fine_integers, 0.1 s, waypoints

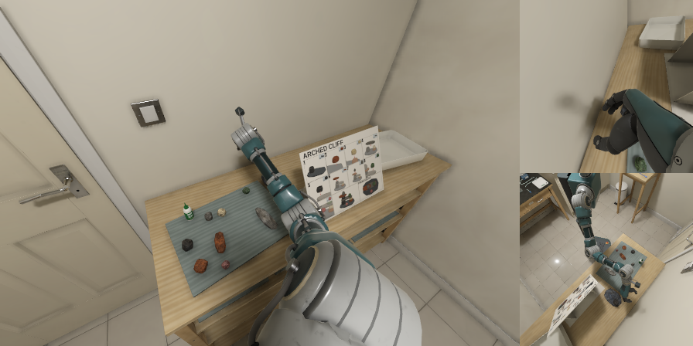R 538 -653 182, 68 -17 -71, -44 -87 -22, 52, tips 15 14 124, 24 80 126, 6 81 125, -10 40 66, -22 39 59. Base. Head -57 41. Camera 98 -77 671, 41 -63 -66, -84 -54 0
53846,-65251,18212,-27635,7984,-11856,5156,1514,1354,12429,2355,7967,12559,606,8053,12513,-985,4015,6647,-2161,3937,5923,0,0,0,-9999,7200

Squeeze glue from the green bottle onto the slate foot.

55683,-62417,17296,-27054,4582,-12465,5183,1538,1315,12427,2353,7970,12559,604,8071,12514,-993,4011,6566,-2099,3948,5831,-8,-41,7,-9978,7199
